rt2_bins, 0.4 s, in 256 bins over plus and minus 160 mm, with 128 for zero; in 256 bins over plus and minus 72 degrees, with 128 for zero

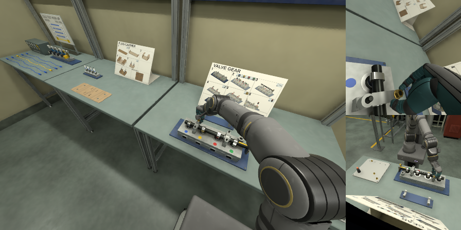R 478 299 103, -2 -2 -100, 74 68 -3, 12, tips 13 21 104, 13 56 105, 6 36 61. Base. Camera 10 199 596, 62 34 -71, 49 -87 0

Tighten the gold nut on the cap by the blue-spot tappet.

0 129 128 129 128 128 149 218 127 129 128 128 128 128 128 128 128 128 128 128
